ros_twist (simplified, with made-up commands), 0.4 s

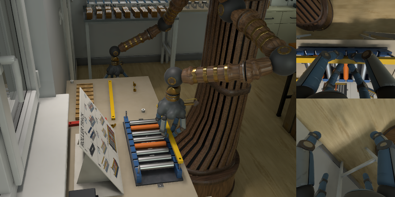R 417 -620 559, 0 0 -100, 0 100 0, 195, tips 0 -110 179, 109 0 179, 0 109 179, -109 0 179. L 463 456 888, -1 -3 -100, -57 82 -1, 27, tips 0 24 178, 23 1 178, -1 -23 178, -24 -1 178. Base. Camera 992 1494 1753, -32 -80 -51, -93 35 3

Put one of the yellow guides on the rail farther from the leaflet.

right_twist: {linear: {x: 0.000, y: 0.000, z: 0.000}, angular: {x: 0.00, y: 0.00, z: 0.00}}
right_gripper: {position: 0.195}
right_thumb: {thumb_x: 0.000, thumb_y: 0.000, thumb_z: 0.000}
right_index: {index_x: 0.000, index_y: 0.000, index_z: 0.000}
right_middle: {middle_x: 0.000, middle_y: 0.000, middle_z: 0.000}
right_ring: {ring_x: 0.000, ring_y: 0.000, ring_z: 0.000}
left_twist: {linear: {x: 0.000, y: -0.001, z: -0.023}, angular: {x: 0.00, y: 0.00, z: 0.00}}
left_gripper: {position: 0.012}
left_thumb: {thumb_x: 0.000, thumb_y: 0.000, thumb_z: 0.000}
left_index: {index_x: 0.000, index_y: 0.000, index_z: 0.000}
left_middle: {middle_x: 0.000, middle_y: 0.000, middle_z: 0.000}
left_ring: {ring_x: 0.000, ring_y: 0.000, ring_z: 0.000}
cmd_vel: {linear: {x: 0.000, y: 0.000}, angular: {z: 0.000}}
